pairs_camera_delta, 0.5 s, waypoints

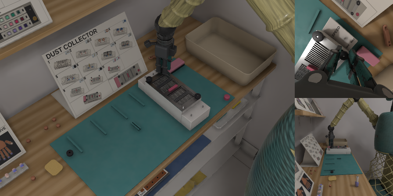R 71 -134 1454, 0 65 76, 44 -68 59, 23. Base. Camera 1124, 0 -65 -76

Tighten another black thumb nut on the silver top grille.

position x=+0 y=+1 z=+0 rotation rx=+0.1 ry=+10.3 rz=+11.5 grip=-9
